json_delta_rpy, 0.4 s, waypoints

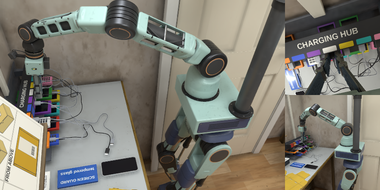R 675 -129 190, 14 1 -99, 4 -100 0, 16. Base. Camera 416 746 929, -15 -73 -67, -98 17 3

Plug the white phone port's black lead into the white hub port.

{"arm": {"position": {"x": -2.3, "y": -0.6, "z": 0.0}, "rotation": {"roll": -0.1, "pitch": -0.2, "yaw": 0.0}, "grip": 0.22}, "base": {"forward": 0.3, "left": 0.0, "turn_left": 0.0}}
